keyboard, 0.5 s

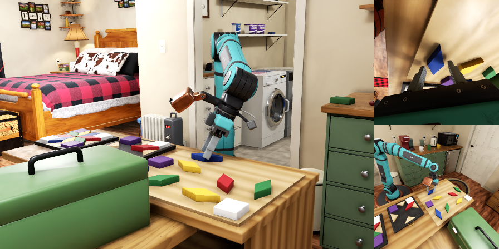R 50 328 1090, -45 89 -2, 4 0 -100, 54. Camera 1250, 0 22 98, 100 2 0

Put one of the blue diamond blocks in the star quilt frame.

> x53
